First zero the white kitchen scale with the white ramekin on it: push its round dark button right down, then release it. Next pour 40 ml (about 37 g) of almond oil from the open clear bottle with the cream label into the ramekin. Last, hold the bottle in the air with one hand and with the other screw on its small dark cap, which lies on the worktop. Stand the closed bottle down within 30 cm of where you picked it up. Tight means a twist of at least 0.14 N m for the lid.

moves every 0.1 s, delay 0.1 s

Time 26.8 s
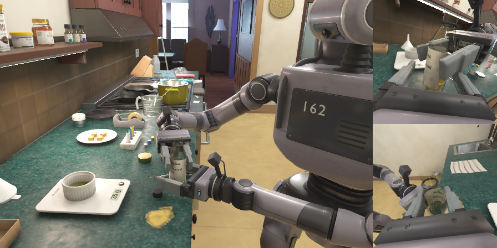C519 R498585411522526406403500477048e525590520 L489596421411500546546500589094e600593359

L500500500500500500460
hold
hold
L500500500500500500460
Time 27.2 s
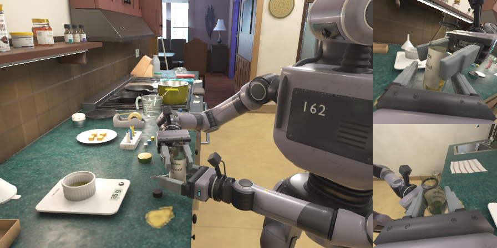C519 R498585411522526406403500477048e525590520 L489596420411500546546500589067e600593359

L500500500500500500460
L499500499500500499490
L499500499500500499490
L499500499500499500490
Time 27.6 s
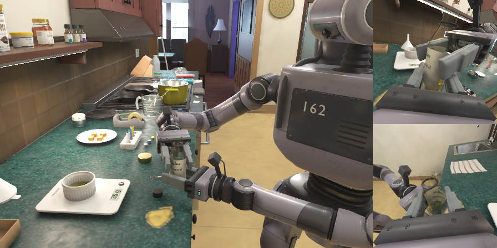C519 R498585411522526406403500477048e525590520 L489596421411500546546500589050e600593359

hold
hold
hold
hold
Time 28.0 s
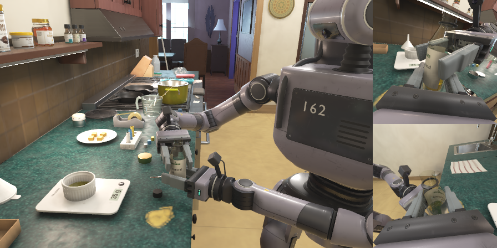C519 R498585411522526406403500477048e525590520 L489596421411500546546500589050e600593359

R500500500500500500527 L500500499
hold
hold
R500500501
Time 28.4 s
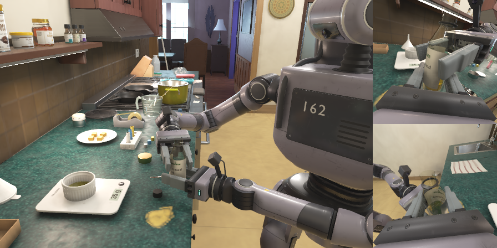C519 R498585411522526406403500477048e525591520 L489596421411500545545500589050e600593359

hold
hold
R500499503
R499498508
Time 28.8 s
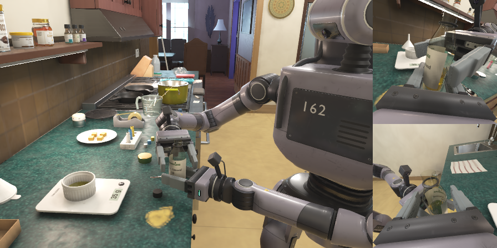C519 R498585411522526406403500477075e525591520 L489596420411500545545500589050e600593359

R496495517
R494492528
R492492532504502500480 L502500497
R489495527511505499500 L507500492
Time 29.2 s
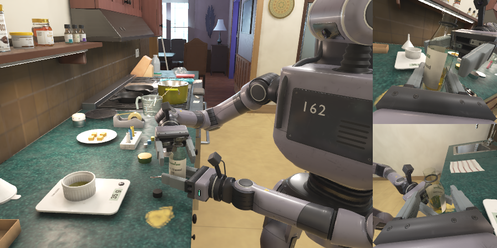C519 R496583418522526406403500477075e528589524 L489596420411500545545500589050e600593359

R486500515519508499500 L513500485
R484506503528511499500 L518500478
R485508497529512499500e467439504 L517499479
R489506496522510500500e474448498 L511499487
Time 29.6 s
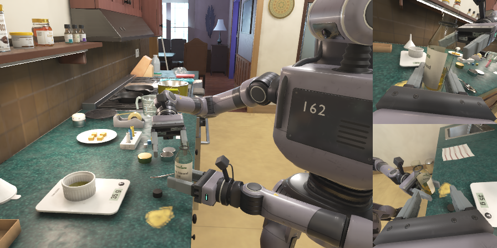C519 R490583425512551415401505489057e523574530 L494596415411500545545500589050e604593351

R492504499516507500500e480442496 L506500494
R492504501514506500500e484421493 L505500496
R492503500514507500500e488417485 L505500495
R490504499518509500500e487425470 L504500495
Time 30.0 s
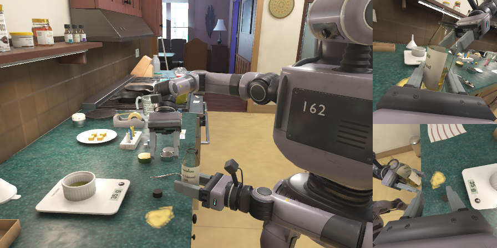C519 R487585424503573431400506502055e513546528 L498596411411500545545500589050e608593347

R488507497526511499500e482434450
R488513496531513497500e480443435
R491521497530515496500e483457430
R494528501526515496500e487474435
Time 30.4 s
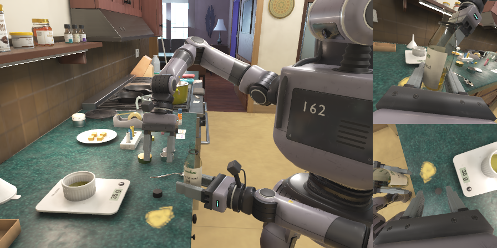C519 R482589423496592462402504521055e507517508 L499596409411500545545500589050e609593346

R498534504521514495500
R500532504515512495500
R501524503510509496500e492508474
R501513502506505498500e495508488
